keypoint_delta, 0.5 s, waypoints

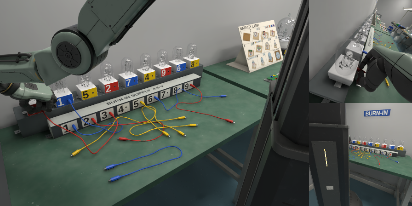R -424 452 704, -14 96 23, 85 0 52, 0, tips 19 42 129, 24 67 132, 8 54 75, -14 52 67. Base. Camera 554, 0 51 86, 100 0 0

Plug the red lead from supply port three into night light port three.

R499501501490501493512501506t502490500i499511499m500498506r500498505 B500500500
